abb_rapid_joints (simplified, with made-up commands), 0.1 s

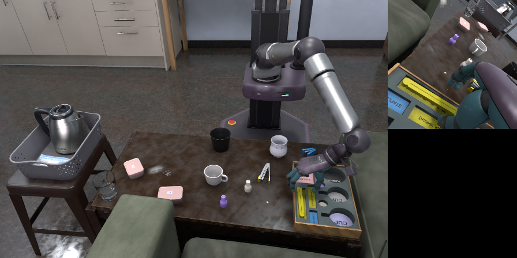R joints -26 66 1 54 139 -81 -51, 650 148 78, 6 -10 -99, 4 -99 10, 55, tips 15 12 125, 23 82 126, 7 82 126, -10 42 60, -22 41 54. Torso joints 324. Base. Camera 1445 7 908, -78 -22 -59, -21 97 -9
MoveAbsJ [-26.4,65.5,0.6,53.9,139.3,-81.5,-50.9], v10, fine, tool0;
g_MoveTo 55.0;
Set_thumb [14.6,11.8,124.5];
Set_index [23.4,81.9,125.8];
Set_middle [6.7,81.8,125.5];
Set_ring [-9.8,42.3,59.6];
Set_little [-22.1,40.9,54.4];
Set_torso [324.4];
Set_base [0.0,0.0,0.0];

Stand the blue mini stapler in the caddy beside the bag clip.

MoveAbsJ [-31.2,52.5,-1.5,78.2,135.9,-66.3,-40.6], v1000, fine, tool0;
g_MoveTo 62.3;
Set_thumb [15.2,8.0,124.4];
Set_index [23.4,85.1,125.7];
Set_middle [6.6,85.6,125.3];
Set_ring [-9.8,40.7,64.1];
Set_little [-21.1,39.2,57.7];
Set_base [-0.1,-0.2,0.0];
